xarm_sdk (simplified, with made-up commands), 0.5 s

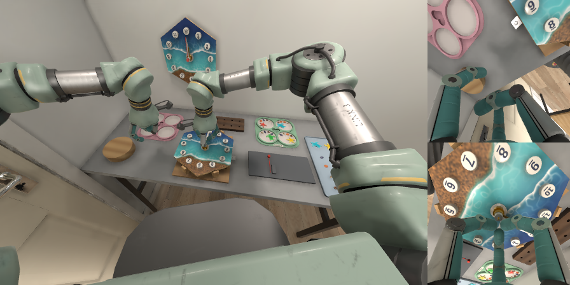R 505 -38 97, 0 0 -100, 96 -27 0, 7, tips 0 -12 133, 10 6 133, -10 6 133. L 520 177 151, 10 16 -98, -49 -85 -19, 46, tips 0 -29 102, 28 -16 147, -28 -16 147. Base. Camera 104 -11 554, 64 -10 -76, -15 -99 0
right.set_servo_cartesian([504.9, -37.6, 97.1, 179.9, 0.2, 74.4])
right.set_gripper_position(44)
right.move_thumb(0.0, -11.7, 132.7)
right.move_index(10.1, 5.8, 132.8)
right.move_middle(-9.9, 6.2, 132.8)
left.set_servo_cartesian([519.9, 177.3, 150.7, -168.9, -0.2, -30.2])
left.set_gripper_position(274)
left.move_thumb(0.0, -28.5, 102.2)
left.move_index(27.6, -16.1, 146.8)
left.move_middle(-28.0, -16.1, 146.5)
base.move(0.0, 0.0, 0.0)

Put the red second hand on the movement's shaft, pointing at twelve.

right.set_servo_cartesian([489.9, -104.3, 99.5, 180.0, 0.3, 62.8])
right.set_gripper_position(128)
right.move_thumb(0.0, -18.7, 132.7)
right.move_index(16.1, 9.8, 132.8)
right.move_middle(-16.9, 9.2, 132.8)
left.set_servo_cartesian([519.6, 177.3, 150.7, -168.8, -0.2, -30.2])
left.move_thumb(0.0, -28.3, 101.8)
left.move_index(27.5, -16.5, 146.7)
left.move_middle(-27.9, -16.9, 146.8)
base.move(0.0, -0.1, 0.0)
